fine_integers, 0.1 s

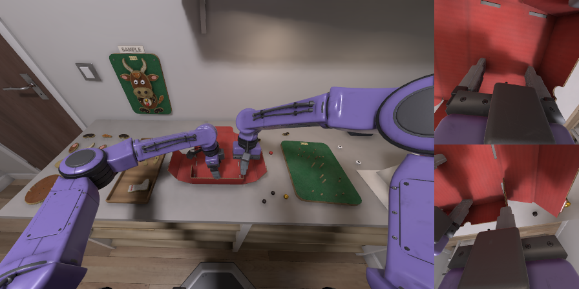R 467 -105 80, -21 1 -98, -3 -100 0, 0. L 518 -3 17, 0 -21 -98, -100 2 0, 82. Base. Head 0 45. Camera 129 1 562, 71 0 -71, 0 -100 0
46706,-10466,7961,-31205,394,3296,0,51822,-285,1731,20850,-21382,2204,8169,0,0,0,2,7863

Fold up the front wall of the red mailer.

47288,-10570,7310,-31191,381,3267,0,51815,-289,848,20868,-21379,2215,8235,-20,0,4,4,7862
